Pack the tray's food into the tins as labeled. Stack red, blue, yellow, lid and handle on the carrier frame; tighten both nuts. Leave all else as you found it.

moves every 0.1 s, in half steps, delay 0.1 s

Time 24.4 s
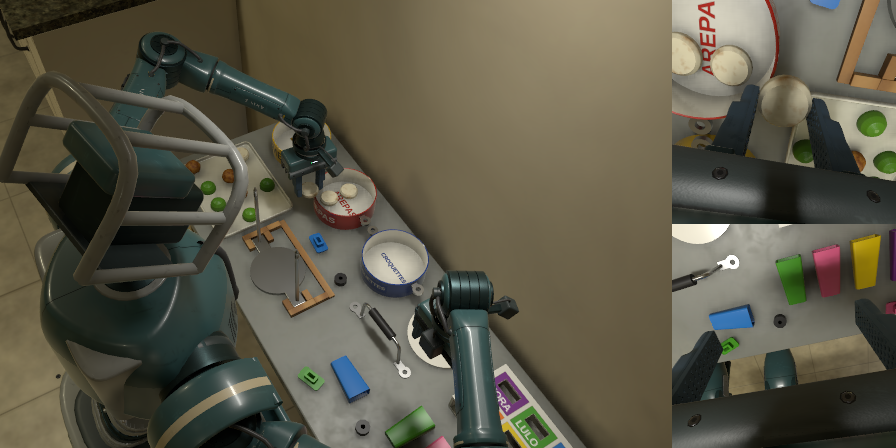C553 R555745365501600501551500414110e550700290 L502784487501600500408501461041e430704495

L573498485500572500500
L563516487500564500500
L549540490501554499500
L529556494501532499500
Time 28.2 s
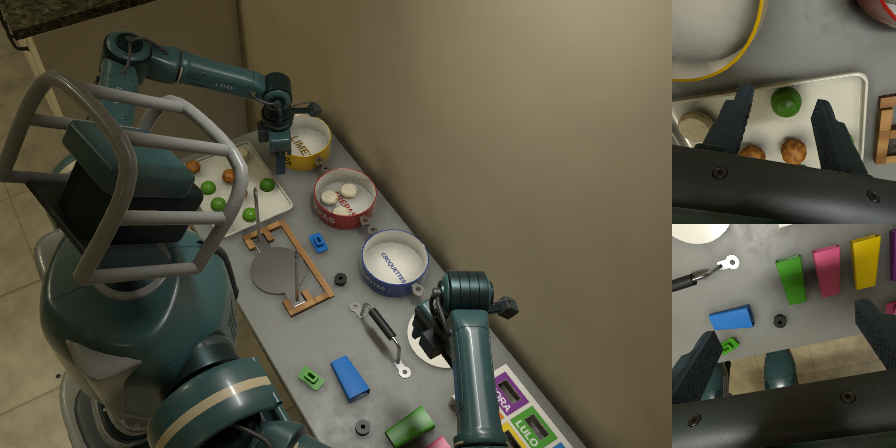C553 R555745365501600500551500414110e550700290 L482787510501600501521500402049e412705496

L449506535500430500500
L448506537500430500500
L447506538500428500500
L444508538500428500500
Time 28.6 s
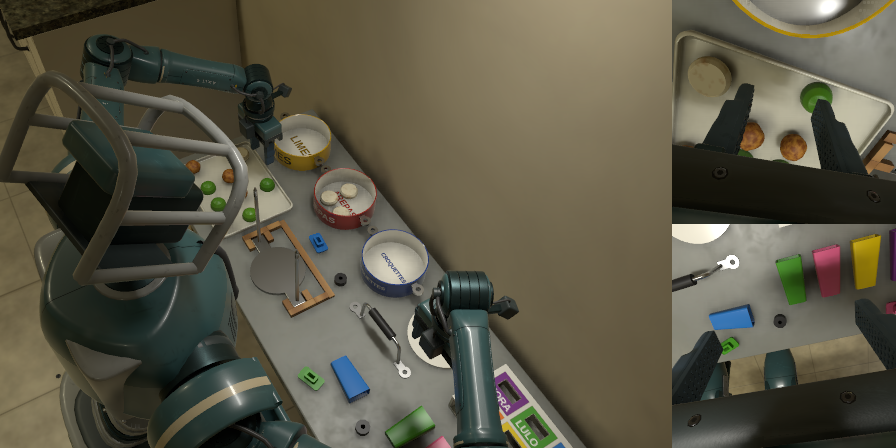C553 R555745365501600501551500414110e550700290 L471788517501600500566500425049e404706494

L445512537500428500500
L455522532500436500500
L467534524500450500500
L479542514500466500500
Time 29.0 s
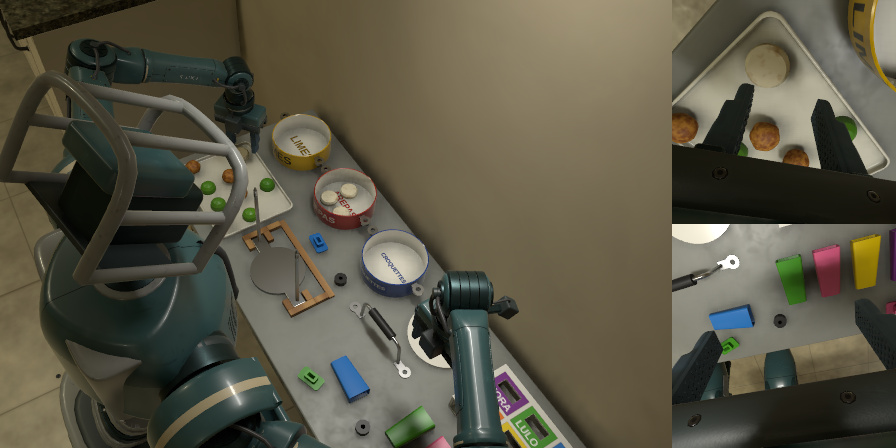C553 R555745365501600501551500414110e550700290 L460790525501600501594499467049e397707493

L492538506
L497528503
hold
hold
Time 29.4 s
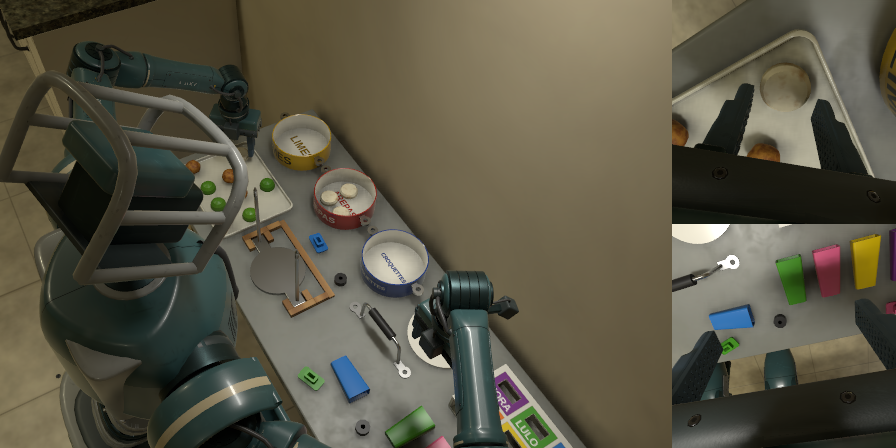C553 R555745365501600501551500414110e550700290 L457798527501600500598499482049e398709493

hold
hold
L500502500500498500500
L501506499500494500500
L501510499500490500500
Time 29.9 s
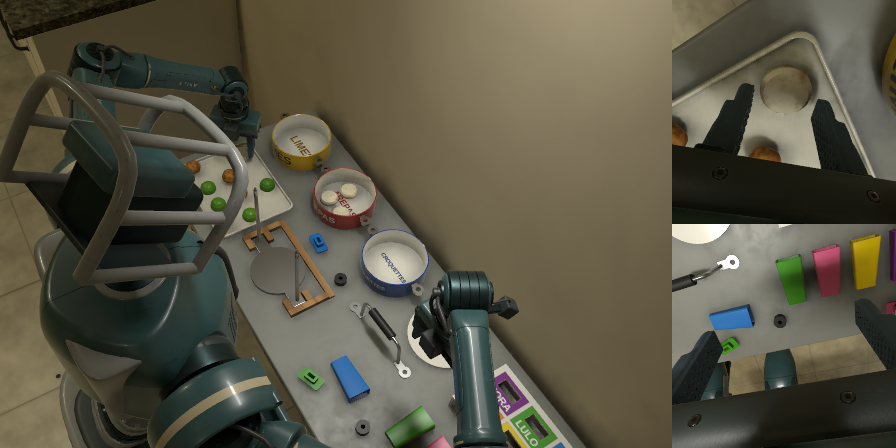C553 R555745365501600501551500414110e550700290 L457799527501600501598499482049e398709493

L500512500
L500512500
L500512500
L500510500
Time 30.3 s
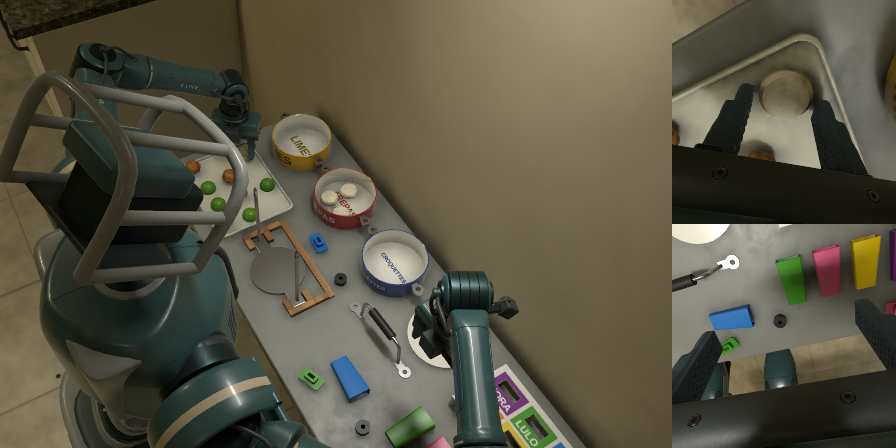C553 R555745365501600501551500414110e550700290 L457801527501600501599499486049e399709493

L500506500
hold
hold
L500500500500498500497
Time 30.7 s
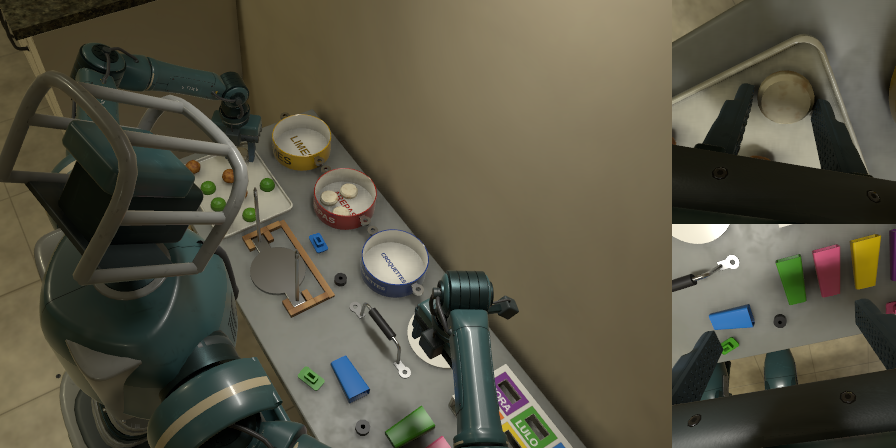C553 R555745365501600501551500414110e550700290 L457802527501600501599499486049e400710493

hold
L500500500500500500497
hold
L500500500500500500497
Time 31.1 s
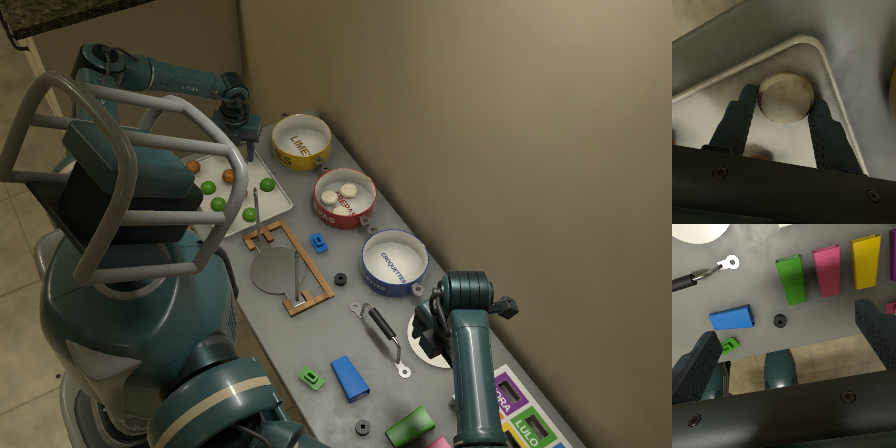C553 R555745365501600501551500414110e550700290 L457802527501600501599499487043e400710493

Le507492504
hold
hold
hold
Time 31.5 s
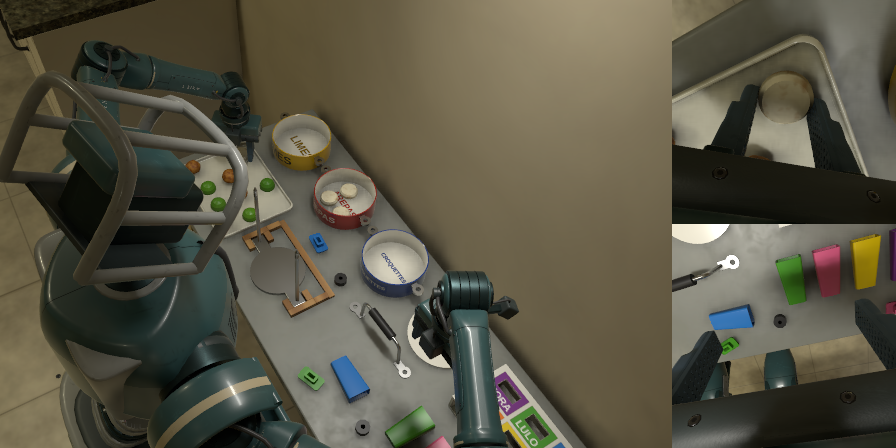C553 R555745365501600501551500414110e550700290 L457802527501600501599499487041e401709494

hold
L500480500500500500497
L504458498500498500496
L524438489500484500508
L544434478500466500500
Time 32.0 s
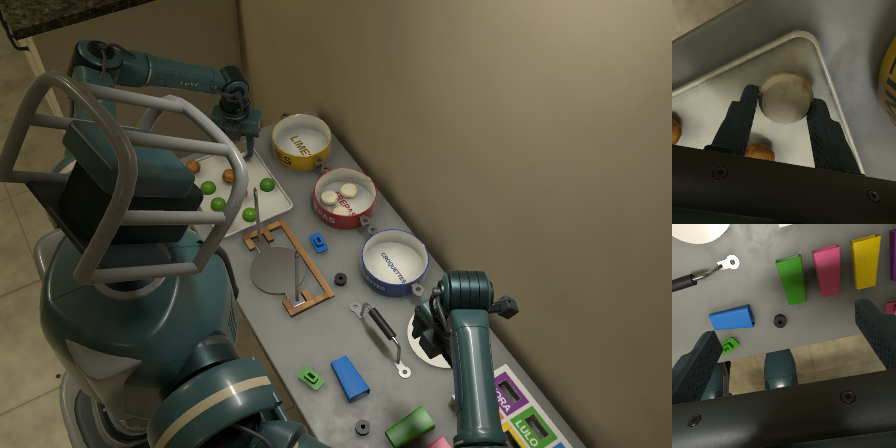C553 R555745365501600501551500414110e550700290 L458797526501600501599499489041e399708493

L575444462499452501500
L601460448499444501500
L617476442500440500500
L622486440500438500500
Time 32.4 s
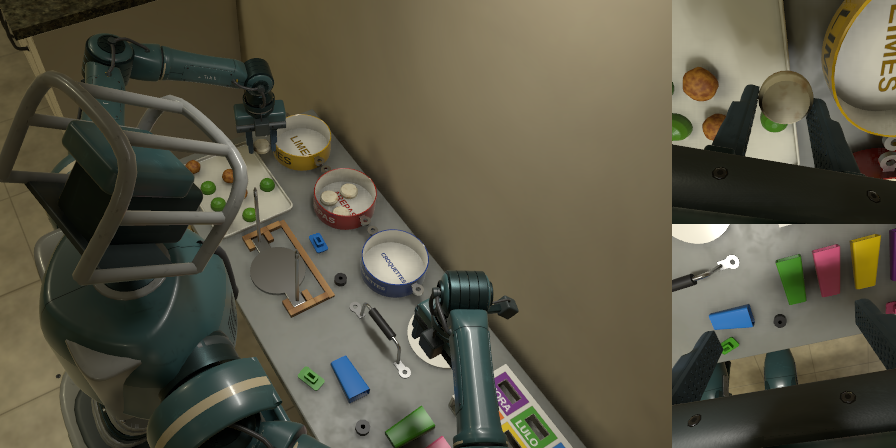C553 R555745365501600500551500414110e550700290 L475786518500600500597499524041e405705495

L620492439499434499500e608490503
L619492440499434499500
L620492439501434499500
L619494440500436500500
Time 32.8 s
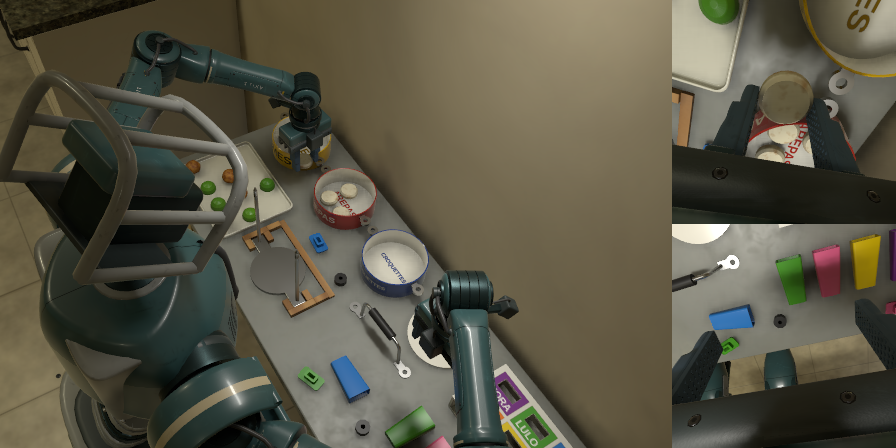C553 R555745365501600500551500414110e550699290 L501784505501600500576500566041e427704495

L622494440500438500500
L613500443500442500500
L592516451500452497500
L565536467500464497500
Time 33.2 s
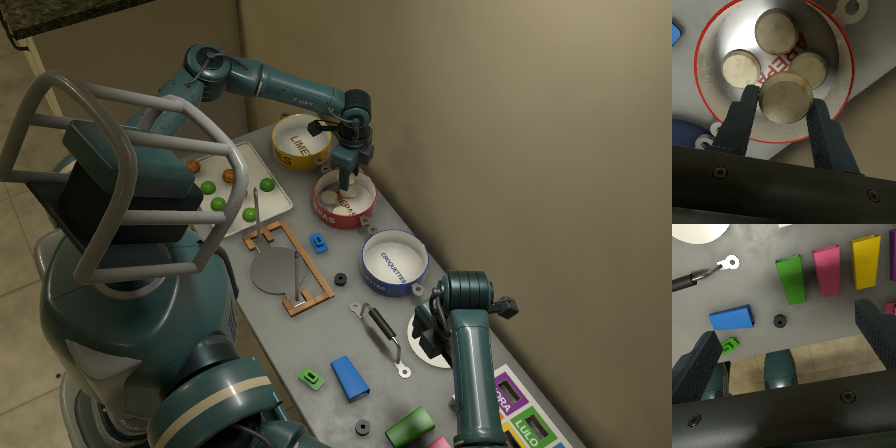C553 R555745365501600500551500414110e550699290 L526783492500600500541500591041e451705489

L533556484501480499500
L514566494500492500500
L503556500
L500540500
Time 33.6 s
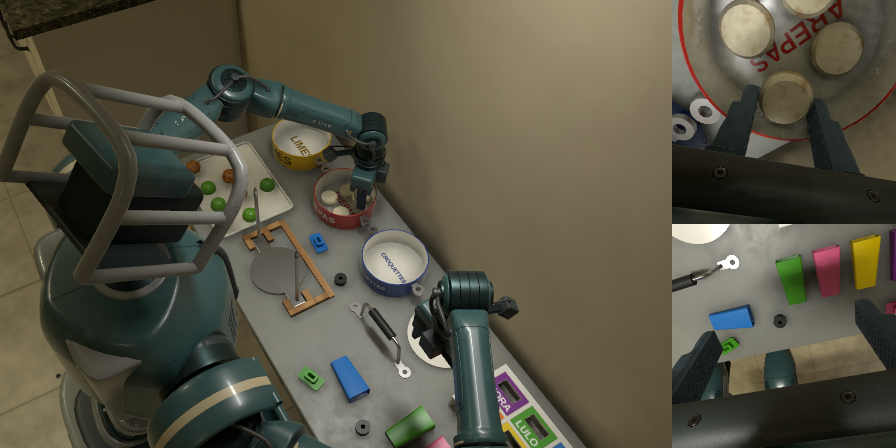C553 R555745365501600500551500414110e550699290 L532795488501600500528500596041e461712483

L499526501
L499518501
hold
L500502500
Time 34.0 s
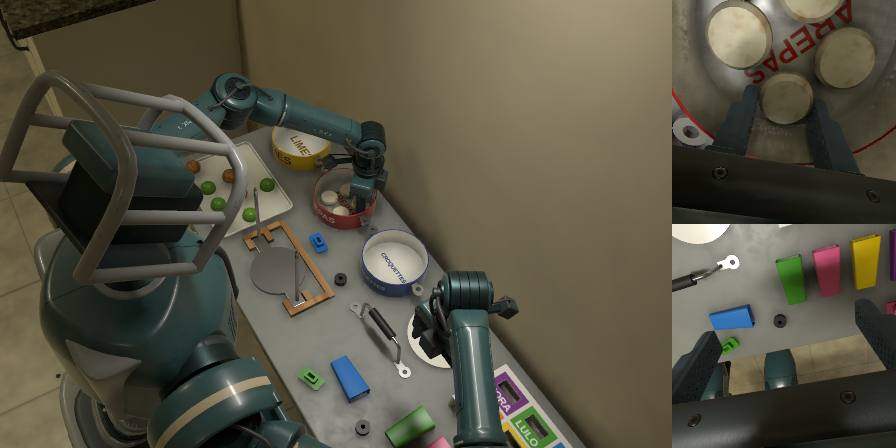C553 R555745365501600501551500414110e550699290 L532800489501600500529500596041e462716482

hold
hold
L500500500500500500510
L500500500500500500508
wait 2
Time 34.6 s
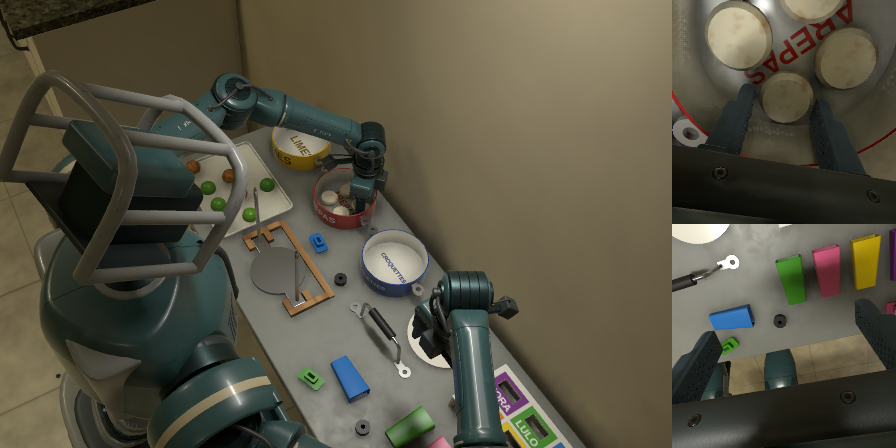C553 R555745365501600501551500414110e550699290 L532800489501600500529500596049e463716482

L500492500
L500474500
L497450500
L493428502500504500500
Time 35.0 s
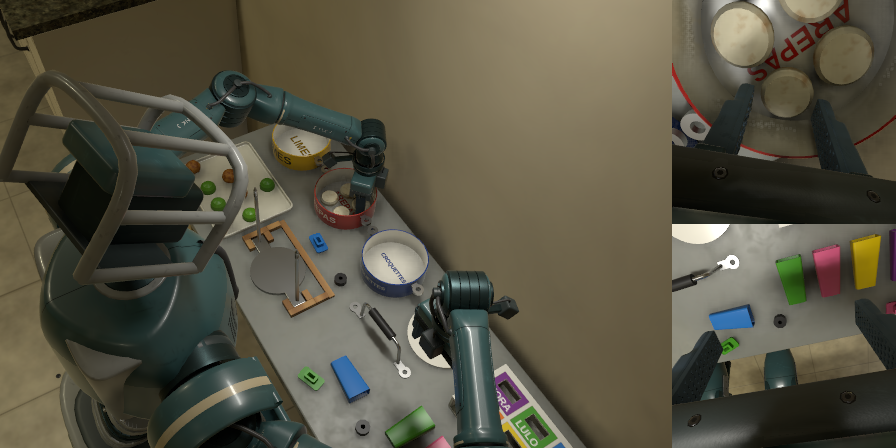C553 R555745365501600501551500414110e550699290 L532797489501600500529500596049e462714482

L475428507500508500497e467452524
L451450512500514500500e448458531
L420478520500520500496
L398494526500524500500
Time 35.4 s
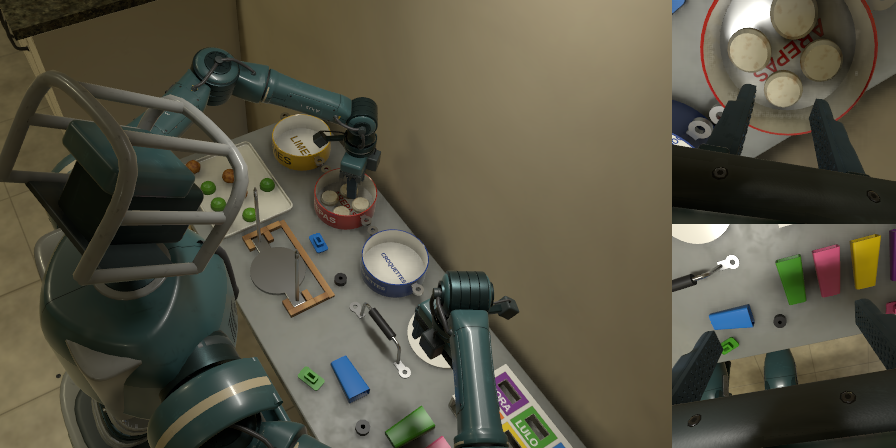C553 R555745365501600501551500414110e550699290 L525784490501600500536499593044e455706487

L381504530499524501500
L381506530499526501500
L378508530500528500500
L380508529500528500500
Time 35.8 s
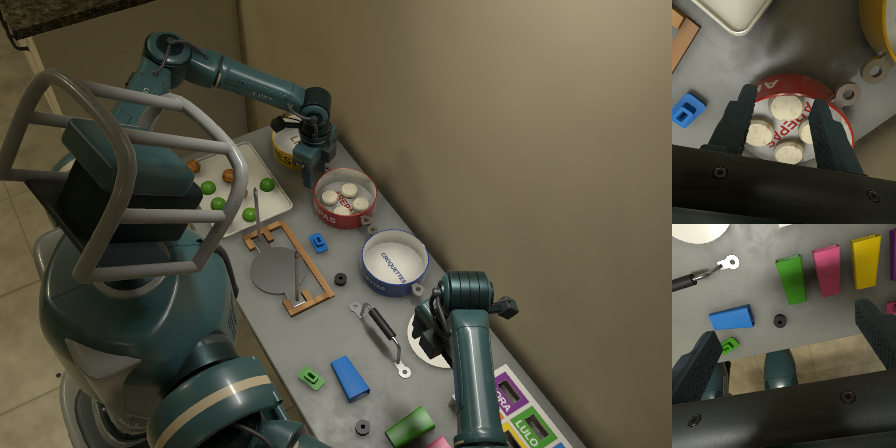C553 R555745365501600501551500414110e550699290 L500785497501600500553499585044e432703495

L378506530500526503500
L381506530500526503500
L382508529500526500500
L382510529500524500500
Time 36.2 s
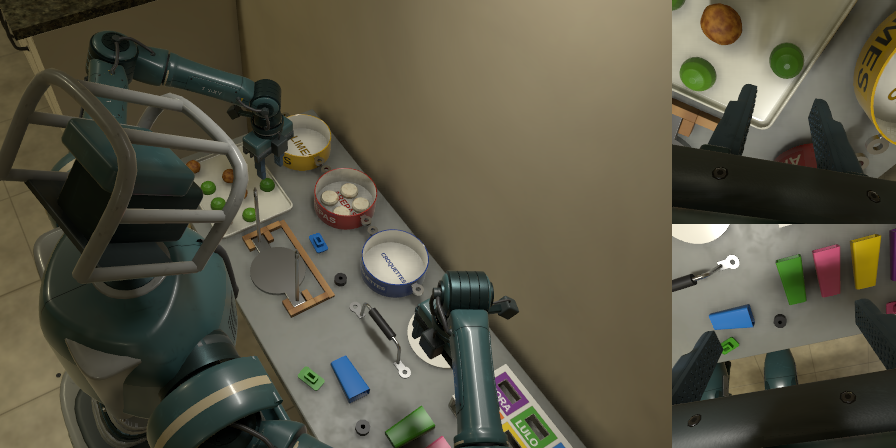C553 R555745365501600501551500414110e550699290 L475786503501600500568499573044e407704495

L396514525499522501500
L420524520500518503500
L451532512500512500500
L474534508500506500500
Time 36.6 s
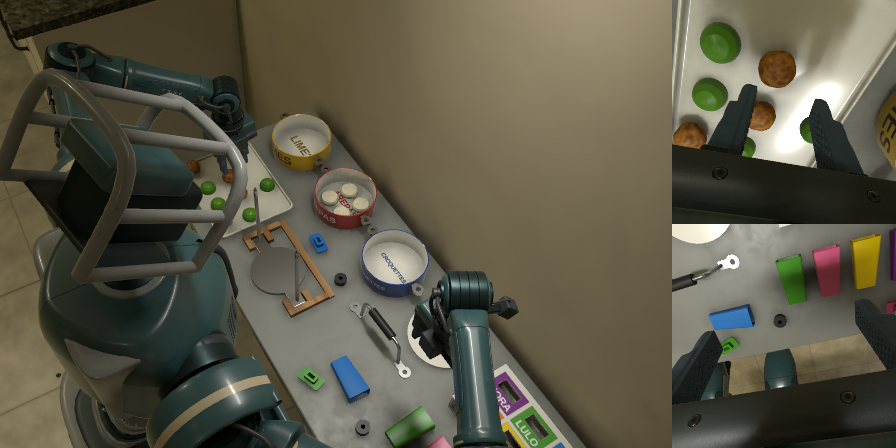C553 R555745365501600501551500414110e550699290 L455790508501600500578499562044e388706490

L490524505
L499512501
hold
hold
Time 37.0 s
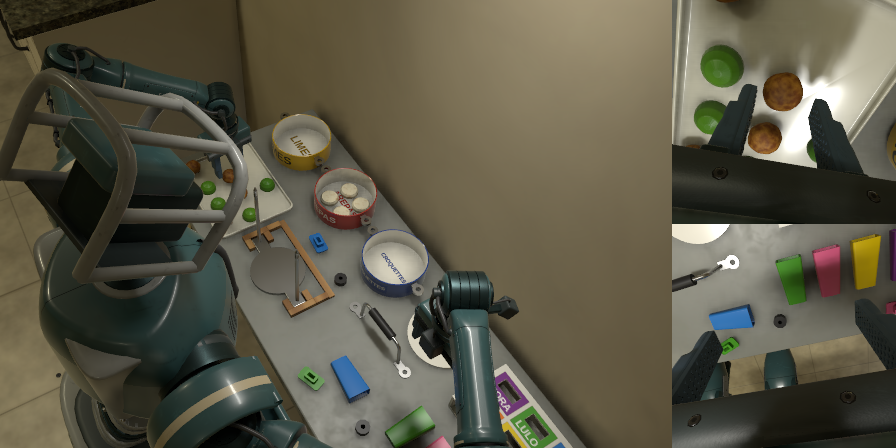C553 R555745365501600501551500414110e550699290 L453795509501600500579499561044e387707489

hold
L500504500
L500508500
L499512499
L499512499
L500512500
